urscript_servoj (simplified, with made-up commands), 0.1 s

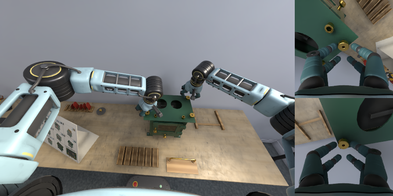R joints 76 43 -82 88 -113 80 149, 579 -222 303, 25 -5 -97, 23 97 0, 30, tips 18 -24 131, 19 22 131, -19 14 128, -19 -14 128. L joints 93 17 -104 100 -103 85 -145, 453 35 303, 20 17 -97, -65 76 0, 31, tips 19 24 131, 19 -23 132, -19 -16 129, -19 16 129. Torso joints 854. Base. Camera 132 4 790, 64 4 -77, 6 -100 0
right: servoj([1.3288, 0.7527, -1.4339, 1.5403, -1.9712, 1.3915, 2.6025])
right: rq_move(187)
right: set_thumb([0.018, -0.024, 0.131])
right: set_index([0.019, 0.022, 0.131])
right: set_middle([-0.019, 0.014, 0.128])
right: set_ring([-0.019, -0.014, 0.128])
left: servoj([1.6154, 0.2884, -1.8154, 1.7398, -1.7907, 1.4845, -2.5246])
left: rq_move(184)
left: set_thumb([0.019, 0.024, 0.131])
left: set_index([0.019, -0.023, 0.132])
left: set_middle([-0.019, -0.016, 0.129])
left: set_ring([-0.019, 0.016, 0.129])
set_torso([0.854])
set_base([0.000, 0.000, 0.0000])

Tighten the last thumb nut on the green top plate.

right: servoj([1.3224, 0.7961, -1.4173, 1.5377, -1.8544, 1.2985, 2.0238])
right: rq_move(183)
right: set_thumb([0.019, -0.024, 0.131])
right: set_index([0.019, 0.024, 0.131])
right: set_middle([-0.019, 0.022, 0.130])
right: set_ring([-0.019, -0.022, 0.130])
left: servoj([1.5857, 0.2385, -1.7776, 1.6335, -1.7002, 1.5974, -2.0779])
left: rq_move(181)
left: set_index([0.019, -0.025, 0.131])
left: set_middle([-0.019, -0.022, 0.131])
left: set_ring([-0.019, 0.023, 0.130])
set_base([0.000, 0.000, 0.0003])
